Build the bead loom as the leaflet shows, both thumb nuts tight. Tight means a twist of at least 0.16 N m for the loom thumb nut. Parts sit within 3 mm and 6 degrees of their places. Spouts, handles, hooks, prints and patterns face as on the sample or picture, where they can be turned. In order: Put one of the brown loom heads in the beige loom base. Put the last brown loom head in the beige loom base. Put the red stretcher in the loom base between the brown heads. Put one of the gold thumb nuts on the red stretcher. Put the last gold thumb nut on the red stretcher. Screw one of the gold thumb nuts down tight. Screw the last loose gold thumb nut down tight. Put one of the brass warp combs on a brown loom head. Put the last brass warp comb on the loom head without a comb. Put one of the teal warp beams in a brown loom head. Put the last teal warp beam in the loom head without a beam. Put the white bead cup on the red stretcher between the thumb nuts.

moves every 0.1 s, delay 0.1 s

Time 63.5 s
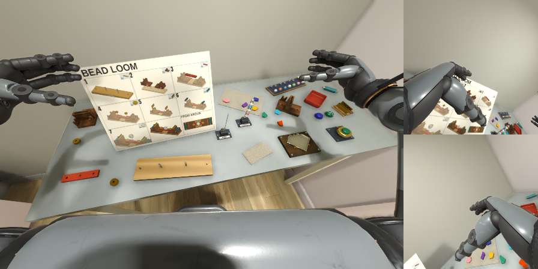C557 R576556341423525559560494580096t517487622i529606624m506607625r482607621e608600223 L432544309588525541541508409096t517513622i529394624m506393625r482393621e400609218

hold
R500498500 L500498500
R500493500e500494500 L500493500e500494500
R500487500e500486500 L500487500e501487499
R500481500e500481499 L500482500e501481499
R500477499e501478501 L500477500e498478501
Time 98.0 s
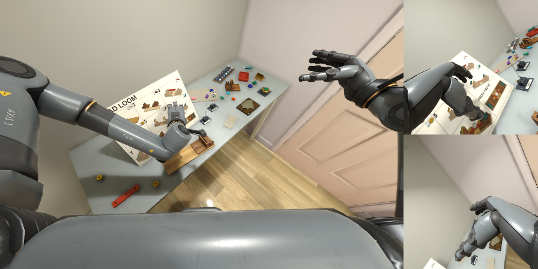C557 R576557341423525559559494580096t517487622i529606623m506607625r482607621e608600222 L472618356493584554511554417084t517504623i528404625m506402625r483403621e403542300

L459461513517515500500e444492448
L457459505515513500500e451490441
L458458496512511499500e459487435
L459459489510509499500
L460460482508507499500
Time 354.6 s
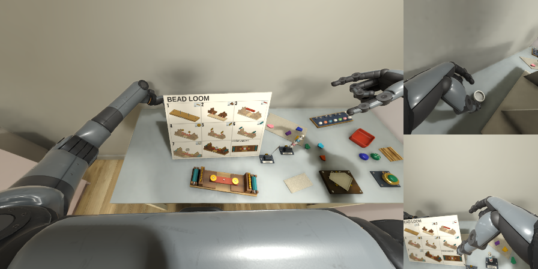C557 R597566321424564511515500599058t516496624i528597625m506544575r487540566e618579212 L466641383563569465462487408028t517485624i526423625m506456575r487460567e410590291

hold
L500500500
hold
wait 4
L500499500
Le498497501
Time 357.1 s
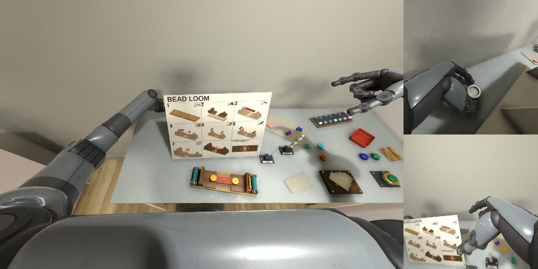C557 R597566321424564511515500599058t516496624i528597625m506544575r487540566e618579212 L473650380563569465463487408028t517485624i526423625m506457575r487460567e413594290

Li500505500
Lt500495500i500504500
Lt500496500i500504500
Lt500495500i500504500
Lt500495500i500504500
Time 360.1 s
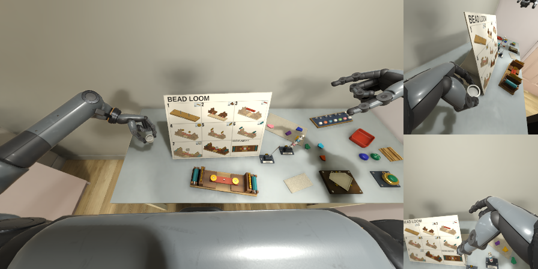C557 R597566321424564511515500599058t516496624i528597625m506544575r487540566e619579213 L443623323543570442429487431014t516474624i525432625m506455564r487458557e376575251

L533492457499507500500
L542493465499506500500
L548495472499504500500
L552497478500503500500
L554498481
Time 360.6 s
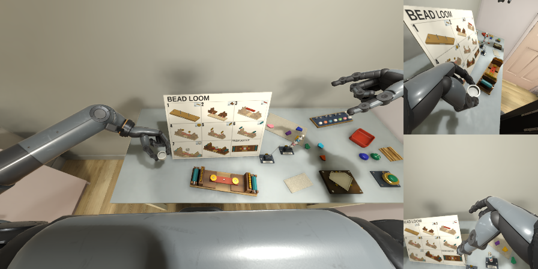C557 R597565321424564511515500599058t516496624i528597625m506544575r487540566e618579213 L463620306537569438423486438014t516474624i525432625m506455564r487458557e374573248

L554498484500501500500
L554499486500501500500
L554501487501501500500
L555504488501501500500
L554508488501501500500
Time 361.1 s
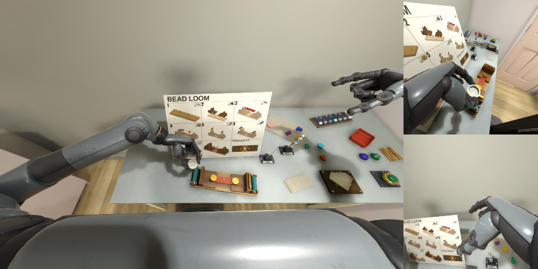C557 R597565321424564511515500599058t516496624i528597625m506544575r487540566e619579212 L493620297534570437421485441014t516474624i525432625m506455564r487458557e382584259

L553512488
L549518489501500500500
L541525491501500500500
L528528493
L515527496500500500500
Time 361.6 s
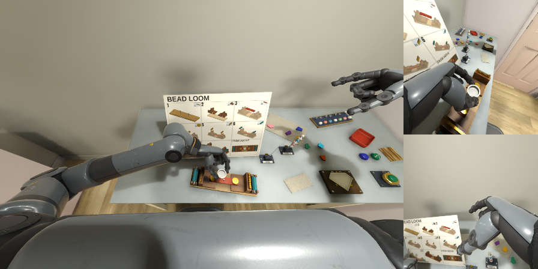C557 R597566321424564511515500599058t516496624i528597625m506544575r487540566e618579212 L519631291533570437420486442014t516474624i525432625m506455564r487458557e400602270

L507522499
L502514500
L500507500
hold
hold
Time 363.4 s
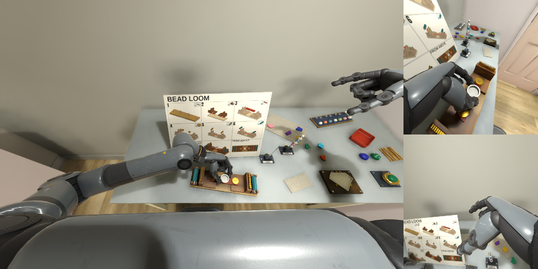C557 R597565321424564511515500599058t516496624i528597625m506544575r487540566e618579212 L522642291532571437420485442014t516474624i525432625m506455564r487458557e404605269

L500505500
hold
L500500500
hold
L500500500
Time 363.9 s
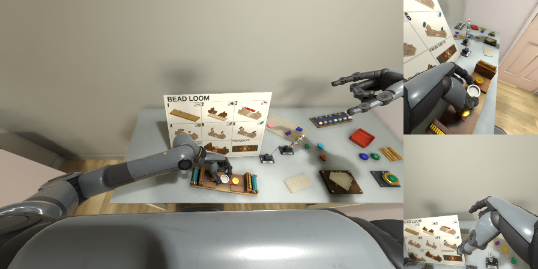C557 R597565321424564511515500599058t516496624i528597625m506544575r487540566e618579213 L522643291532571438420485442014t517474624i525432625m506455564r487458557e404605269

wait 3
Lt504485496i499514496r500499500
Lt501494499i499506499r500499500
Lt500501500i500499500r500501500
Lt500501500i500499500r500501500
Lt500501500i500498500
Lt500502500i500498500
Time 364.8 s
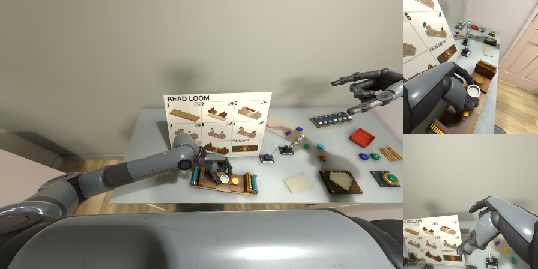C557 R597565321424564511515500599058t516496624i528597625m506544575r487540566e618579212 L522643291532571437420485442017t517477624i526430625m506455564r487458557e404605269

Lt500506500i500495500m500500501r500500501
Lt500509500i500493500m500501505r500501505
Lt500506500i500496500m500500506r500501505
Li500498500m500500506r500501506
Lm500500506r500501505
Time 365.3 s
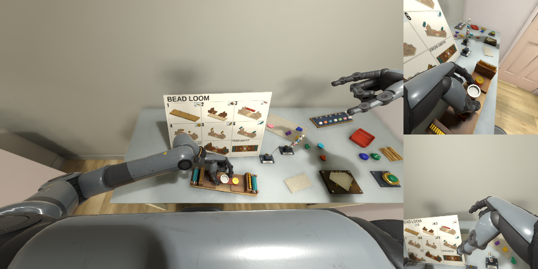C557 R597565321424564511515500599058t516496624i528597625m506544575r487540566e618579212 L522643291532571437420485442028t516484624i526423625m506456570r487459562e404605269

Lr500500504
Lm500500503
hold
Lr500500501
hold
L500496500
L499490500
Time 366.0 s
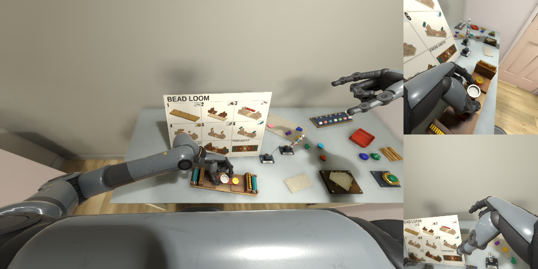C557 R597565321424564511515500599058t516496624i528597625m506544575r487540566e618579212 L522642291532571437420485442029t516485624i526423625m506456575r487459567e404605269

L497481502501499500500
L493474506503498499500
L481472516506496497500
L469474526508494495500
L460479531511492493500
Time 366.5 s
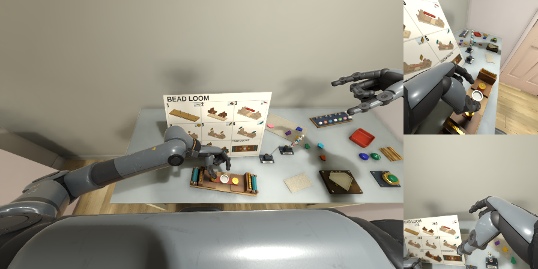C557 R597566321424564511515500599058t516496624i528597625m506544575r487540566e618579212 L516631296537574444422492437029t516485624i526423625m506456575r487459567e399601268

L457484533513490492500
L455488531514489491500
L454490528515489491500
L452491523515488492500
L450490518515488492500
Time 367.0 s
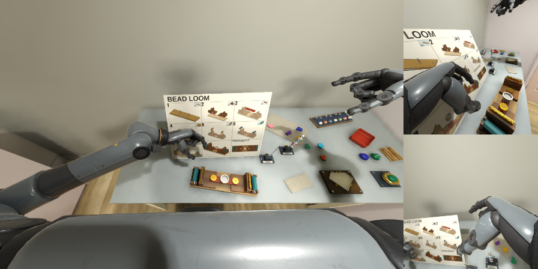C557 R597565321424564511515500599058t516496624i528597625m506544575r487540566e618579213 L493623314557578473437521426029t516485624i526423625m506456575r487459567e382588253

L449491512515489492500e481463460
L448492508515489492500e492482450
L447492504514489492500e506508437
L445492501513490493500
L447496500511492495500
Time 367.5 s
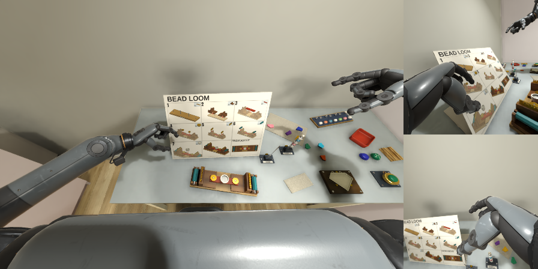C557 R597565321424564511515500599058t516496624i528597625m506544575r487540566e619579213 L462617320570570510459551425029t516485624i526423625m506456575r487459567e378580220

L453501499509493496500
L467506500506496497500
L480510500503498498500
L491508500501499499500
hold
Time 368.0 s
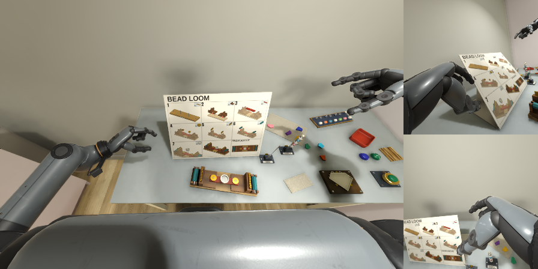C557 R597565321424564511515500599058t516496624i528597625m506544575r487540566e619579212 L446619320572566521467560427029t516485624i526423625m506456575r487459567e387590207

hold
hold
hold
hold
hold
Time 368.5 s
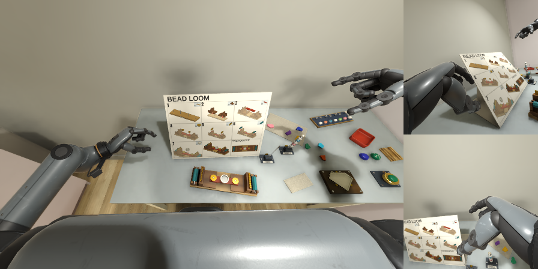C557 R597565321424564511515500599058t516496624i528597625m506544575r487540566e619579212 L446619320572566522467560427029t516485624i526423625m506456575r487459567e388591206

hold
hold
hold
hold
hold
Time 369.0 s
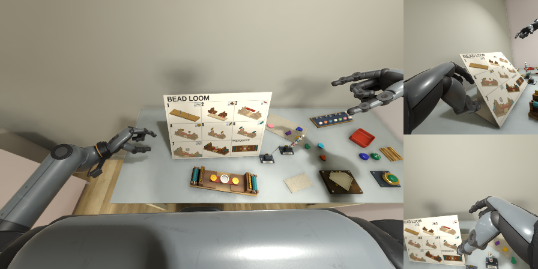C557 R597565321424564511515500599058t516496624i528597625m506544575r487540566e618579213 L446619320572566522467560427029t516485624i526423625m506456575r487459567e388591206

done
